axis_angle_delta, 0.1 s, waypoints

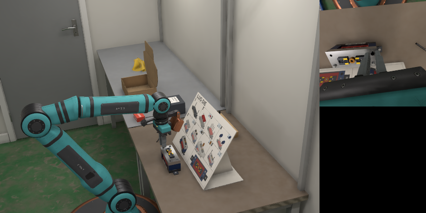R 288 82 84, 0 0 -100, -42 91 0, 14. Base. Camera 360 -1512 1108, -4 89 -46, 100 1 -6

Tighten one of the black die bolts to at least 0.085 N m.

position: 0.0 -0.1 0.0; rotation: 0.00 0.00 1.00 36.0
base: 0.1 -0.1 0.0
